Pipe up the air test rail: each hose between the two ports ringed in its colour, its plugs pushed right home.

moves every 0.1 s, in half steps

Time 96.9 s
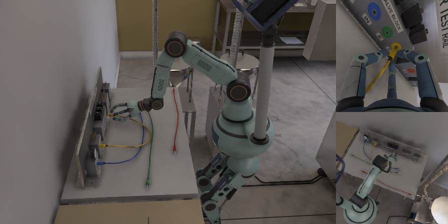C534 R428735589405532496480453586028t500478646i519511647m481511647e510631586

R509508502498494521500
R506504501499496515500
R502502502500496508500
R500502500501498504500
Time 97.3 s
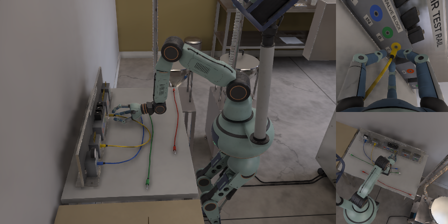C534 R430736589403522492482452586028t500478646i519511647m481511647e506638588

hold
hold
hold
R498500500t500505500i495497500m504497500
R498500502
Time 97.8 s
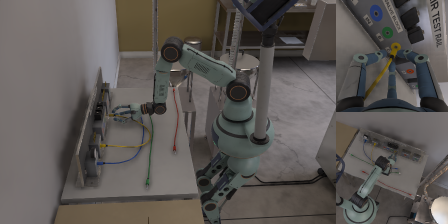C534 R429736589403521492483451586027t500479646i518511647m481511647e506638588

R498500502t500505500i495497500m504497500
Rt500505500i495497500m505498500
Rt500505500i495497500m505498500
Rt500505500i495497500m505498500
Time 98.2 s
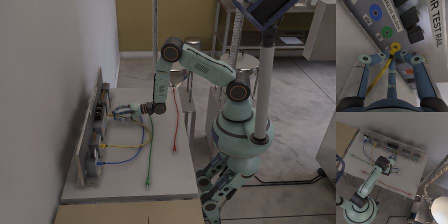C534 R429736589403521492483451586013t500485647i512507647m487508647e506638589

Rt500501500m505497500
Rt500499500i500499499m505497500
R498498500m505497500
R496496499t500508497i490494495m507496496
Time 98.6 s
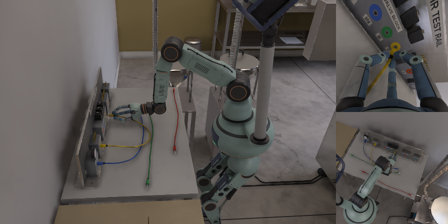C534 R429736589403521492483451586010t500485647i511506647m491505648e506638589

R491494498t500514493i483491490m513492490
R485496497t500512495i487493494m510495493
R481498498t500508496i491495495m507496495
R479500498t500506498i493495497m506496497
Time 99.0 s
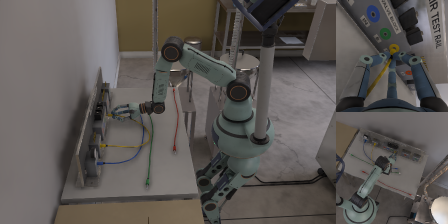C534 R427735589403521492483451586006t500487646i509506646m492505646e506638588

R479500498i492494496
R475498497i493495496
R469500497
R464500496
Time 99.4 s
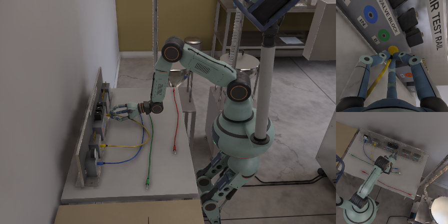C534 R425735589403521492483451586007t500487647i508506646m491505646e506638588

hold
hold
hold
R485502499t500503499i496497498m503498498
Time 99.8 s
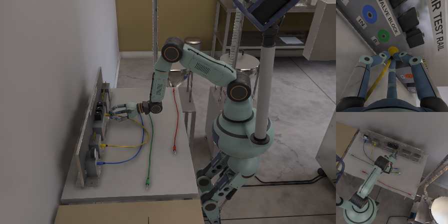C534 R424735589403522492482451586007t500487646i508507646m491505646e506638588

R492502500t500499500i499500500m500499500
R496502499t500498500i502501500m498501500
R498500498t500496500i504502500m496502500
Rt500489500i510505500m490506500
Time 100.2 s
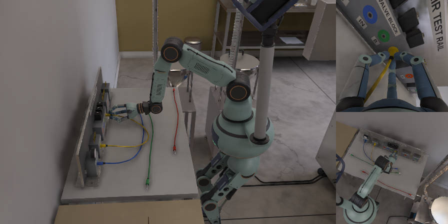C534 R424735589403521492483451586013t500484647i511508646m488507646e506638588

Rt500489500i511505500m489506500
R500502500t500494500i508503500
Rt500499500i503501500m497502501
Rm500500501
Rt500501500
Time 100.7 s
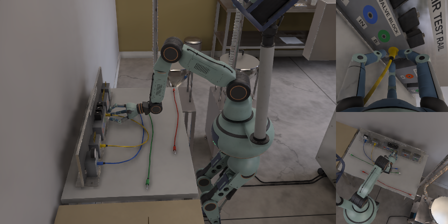C534 R424735589403521492483451586031t500476647i520512646m479512647e506638588

R502496502i500499500
R506484501500504500500
R513470501500510498500
R520458500497518495500
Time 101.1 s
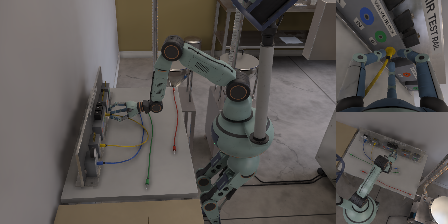C534 R426732589402522495485452586030t500477647i520511646m480512647e508635586

R529450500496526493500
R537458500496532491500
R544468505494536491500
R547484508494536491500
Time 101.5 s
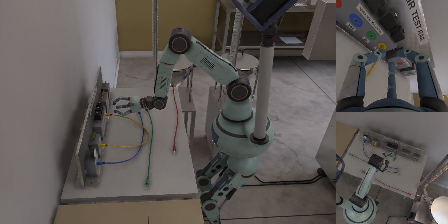C534 R432724590405527513499455589030t500477647i520511646m480512647e515622578

R549494510494534491500
R551498509496536491500
R554500511496536491500
R554502511494536491500
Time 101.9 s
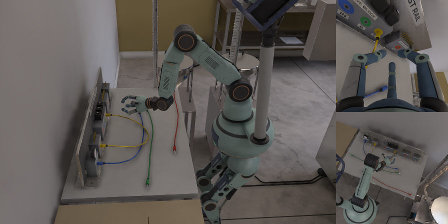C534 R445723593414535538522458588030t500477647i520511646m480512647e520617570

R552502511495536489500
R552502511495536489500
R551504509494536491500
R545508509494536491500
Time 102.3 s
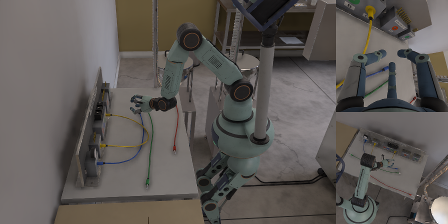C534 R457723596429543556541460582030t500477647i520511646m480512647e524613565

R539514510495536489500
R529524510495536489500
R520532508494536491500
R511538506494534491500
